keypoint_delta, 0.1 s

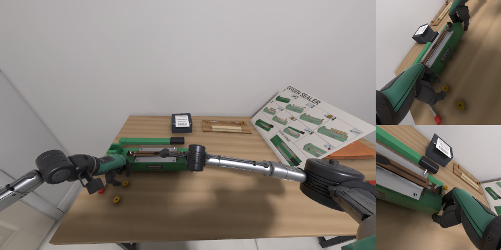R 33 480 335, -1 100 0, 18 0 98, 7, tips 15 32 124, 15 65 126, 6 44 74, -10 40 66, -21 39 59. L -232 451 258, 1 100 0, -48 0 -88, 14, tips 15 -26 124, 15 -67 125, 6 -43 74, -10 -40 66, -21 -39 59. Base. Head -12 29. Camera 496, 2 60 80, 100 -3 0

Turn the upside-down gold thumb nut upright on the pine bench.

R501499499503501504501501491t500508498i501491497m500500497r500500497l500500498 L500500500502500504498500496t500500500i500500500m500500500r500500499l501500500
